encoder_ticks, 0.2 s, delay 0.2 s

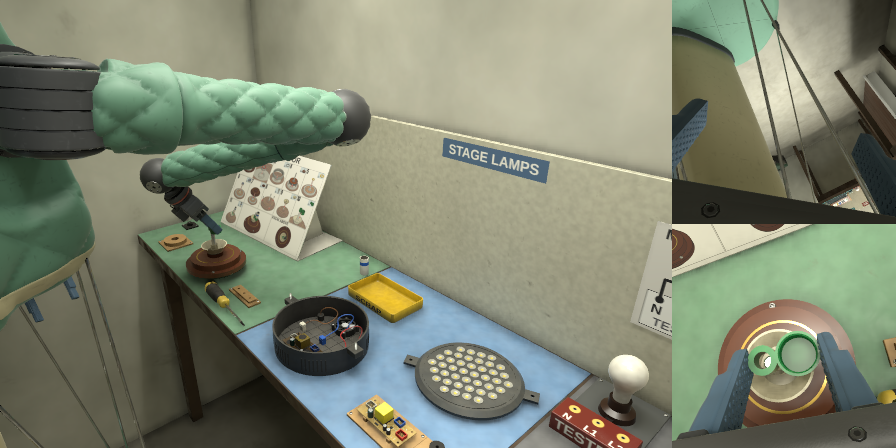R joints 81 21 -114 124 41 -97 -46, 573 15 144, 53 -22 -82, -39 -92 0, 49. L joints -42 33 6 131 71 -85 42, 244 278 -8, -16 -65 -74, 51 -70 50, 110. Torso joints 870. Base. Camera -295 -895 679, 79 46 -41, 50 -87 -2
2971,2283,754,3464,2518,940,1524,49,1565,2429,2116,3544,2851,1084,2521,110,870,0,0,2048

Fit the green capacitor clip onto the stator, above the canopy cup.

2964,2281,750,3457,2517,944,1521,39,1565,2429,2116,3544,2851,1084,2521,110,870,0,0,2048
